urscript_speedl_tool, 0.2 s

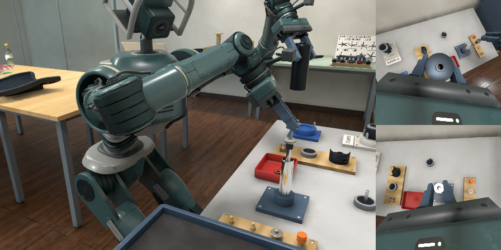R 234 241 660, 62 77 -17, -24 -2 -97, 23. L 346 129 933, 29 76 -58, -89 0 -45, 49. Base. Camera 1245, 0 35 94, 100 1 0

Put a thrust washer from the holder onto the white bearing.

speedl(in_tool([-0.012, 0.000, 0.017, 0.00, 0.00, 0.00]), a=5) # right
rq_move(205) # right
speedl(in_tool([0.000, 0.000, 0.000, 0.00, 0.00, 0.00]), a=5) # left
rq_move(167) # left
set_base([0.000, 0.000, 0.00])
